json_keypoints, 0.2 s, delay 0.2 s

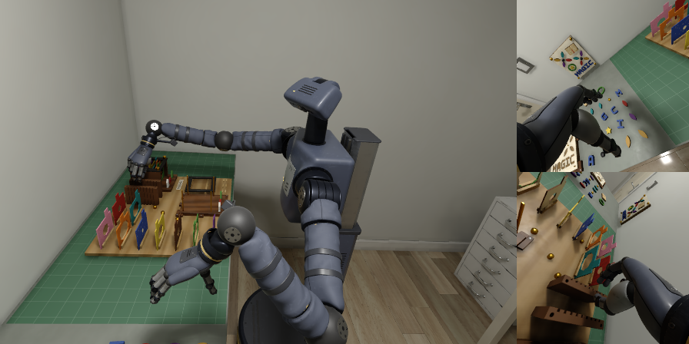R 721 -200 153, 23 -1 -97, 17 98 4, 21, tips 16 30 123, 24 66 125, 6 67 124, -10 40 64, -21 39 58. L 407 455 246, 0 0 -100, -100 0 0, 96, tips 15 12 123, 21 -106 124, 4 -106 125, -13 -107 122, -28 -104 102. Base. Camera 306 902 784, -7 -88 -46, -100 4 7
{"right": {"points": [692.9, -199.0, 269.3, 717.4, -219.9, 151.9, 724.4, -179.4, 153.3], "thumb": [15.7, 30.2, 123.1], "index": [23.5, 65.6, 124.6], "middle": [6.4, 67.1, 124.3], "ring": [-9.5, 40.3, 64.3], "little": [-21.5, 39.2, 58.2]}, "left": {"points": [407.0, 454.9, 365.6, 348.9, 454.9, 245.6, 464.9, 454.9, 245.6], "thumb": [15.0, 12.0, 123.1], "index": [21.1, -105.6, 124.2], "middle": [4.0, -106.2, 125.3], "ring": [-12.6, -106.9, 121.5], "little": [-28.1, -104.4, 102.2]}, "base": [0.0, 0.0, 0.000]}

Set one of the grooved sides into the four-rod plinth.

{"right": {"points": [689.5, -200.9, 248.0, 721.2, -220.7, 131.4, 720.8, -171.8, 133.3], "thumb": [15.0, 24.6, 124.1], "index": [23.5, 69.0, 125.3], "middle": [6.4, 68.6, 124.9], "ring": [-9.6, 40.4, 66.6], "little": [-20.9, 39.2, 60.0]}, "left": {"points": [406.9, 455.0, 365.6, 348.9, 455.0, 245.6, 464.9, 455.0, 245.6]}}
